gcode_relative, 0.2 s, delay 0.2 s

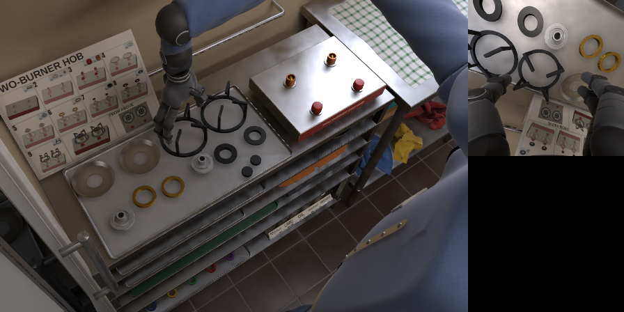R 772 -40 146, 0 0 -100, -13 99 0, 131, tips 0 -78 177, 15 76 178, -15 76 178. Base. Camera 143 457 1229, 34 -40 -85, -71 -70 4

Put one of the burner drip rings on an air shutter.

G91 G1 X15.2 Y40.1 Z-14.7 A0.1 B0.1 C2.0 S131.1
